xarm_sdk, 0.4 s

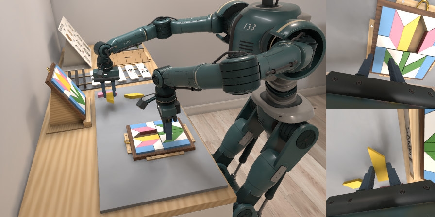R 613 -269 77, 0 0 -100, 100 -5 0, 30. L 437 133 83, 0 0 -100, -4 -100 0, 39. Base. Camera 613 993 645, -17 -87 -47, -97 22 -6
right.set_servo_cartesian([612.8, -268.6, 77.1, -179.9, 0.2, 87.1])
right.set_gripper_position(233)
left.set_servo_cartesian([437.5, 133.4, 83.2, 179.8, -0.1, -2.3])
left.set_gripper_position(303)
base.move(0.0, 0.0, 0.0)

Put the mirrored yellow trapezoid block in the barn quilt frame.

right.set_servo_cartesian([569.0, -150.6, 76.8, -179.2, 0.4, 53.6])
right.set_gripper_position(0)
left.set_servo_cartesian([375.3, 196.0, 93.6, 179.8, 0.1, -5.1])
base.move(0.0, 0.2, 0.0)
